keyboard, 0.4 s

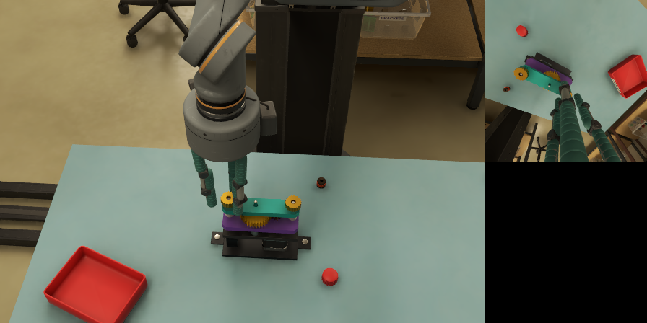R -39 736 560, 0 100 0, -38 0 -93, 35. Base. Camera 857, -2 76 65, 100 2 0

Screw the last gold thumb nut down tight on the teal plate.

> e29 x16
